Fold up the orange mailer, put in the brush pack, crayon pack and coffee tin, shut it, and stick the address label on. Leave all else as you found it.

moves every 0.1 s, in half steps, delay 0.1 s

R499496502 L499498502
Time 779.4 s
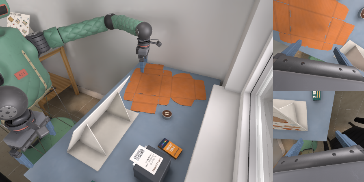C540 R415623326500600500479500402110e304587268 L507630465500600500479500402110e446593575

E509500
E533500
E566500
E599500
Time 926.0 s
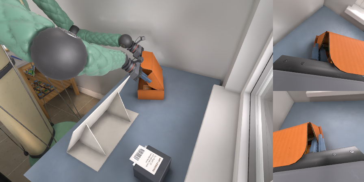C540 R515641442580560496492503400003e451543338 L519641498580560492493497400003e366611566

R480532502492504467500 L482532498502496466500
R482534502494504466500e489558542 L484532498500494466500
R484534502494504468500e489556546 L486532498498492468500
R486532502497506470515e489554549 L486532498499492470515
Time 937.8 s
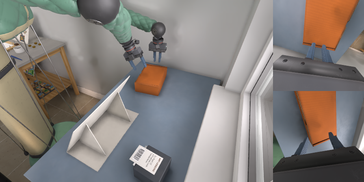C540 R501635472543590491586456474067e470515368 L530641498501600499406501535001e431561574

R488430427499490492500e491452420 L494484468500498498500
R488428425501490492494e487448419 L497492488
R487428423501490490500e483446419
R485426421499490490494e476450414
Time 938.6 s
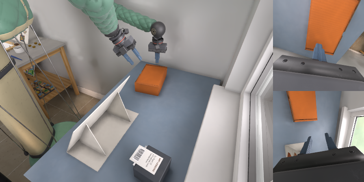C540 R496604438557582499581444487043e459490329 L530638492502600499406502534000e432561573

R486442415501490490500e448460413
R484456407499490490500
R483472403499490490500
R483490401501490490500e428498412
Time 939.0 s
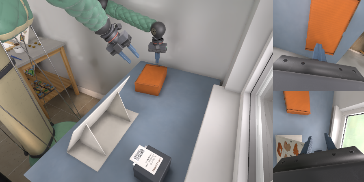C540 R493592416563577505577437494040e444483307 L530638492502600499406502534000e432561573

R485498399501490490500
R483498399501490490500
R483498399499490490500e408508418
R483498399499490490500e405504424
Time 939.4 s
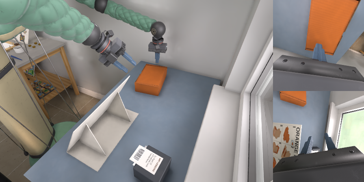C540 R490592396568573510573432499040e423484285 L530638492502600499406502534000e432562573

R485498399501490490500e397510429
R489498399501490490500e392512432
R491498398501492490500
R491498402501492492500e383530443
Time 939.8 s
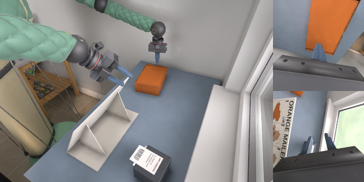C540 R487592373572568515568427504040e396487269 L530638492502600499406502534000e432561573

R492498396499490492500e369544448 Le508504485
R493496398501490490500e375544462
R492496392501490488500e382534471
R492498396501490490500e405518482
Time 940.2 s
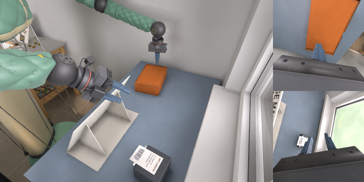C540 R486592350575563521562422508040e366495258 L530638492502600499406502534000e432561573

R495508398501490490500
R496520410501490488500
R497538440499490490500
R499550474499492492500
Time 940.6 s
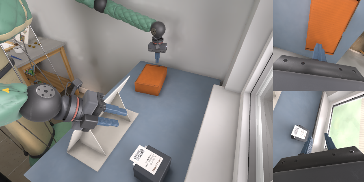C540 R485596329578556527555417513040e352496256 L530638492502600499406502534000e432562572

R503556492499494494500
R500558496499494494500
R498562498501494494500
R494566501501494494500
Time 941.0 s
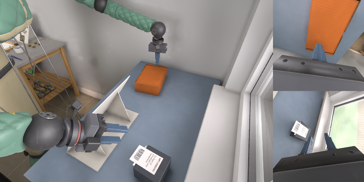C540 R486609326579552531550415516040e360500257 L530638492502600499406502534000e432561572

R491574507499492492500
R485588510499490490500
R477598515501490490500
R468600520501490490500
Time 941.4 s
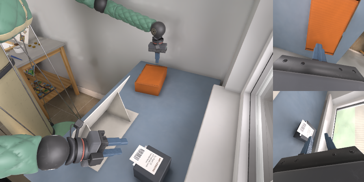C540 R484628327580547537544412518040e369510260 L530638492502600499406502534000e432561572

R474572517499492492500
R485528508
R494500503500500500500
R496494502
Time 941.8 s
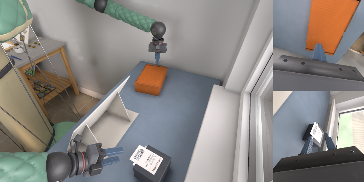C540 R480641329580544541539410520040e373515262 L530638492502600499406502534000e432561573

hold
hold
hold
R500496504 L500498504
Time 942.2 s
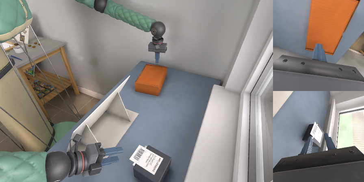C540 R480641329580544540539410520040e374515262 L530638492502600499406502534000e432561572

hold
hold
hold
R507520509502500496500
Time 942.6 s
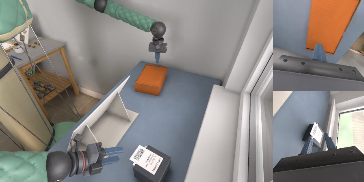C540 R480641330580544540539410520040e374515262 L530638492502600499406502534000e432561573

R516546516503500492500
R520556518505500489500e564558535
R526552519505500489500 L498498500
R537534524503500492500
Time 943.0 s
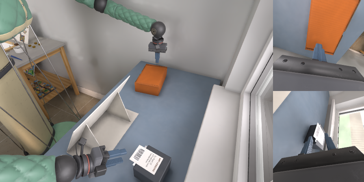C540 R484651332583538542534407517040e384525268 L530638492502600499406502534000e432561572

R541518528501500494500 L496496502
R539504524
R530498519500500500480
R513494511
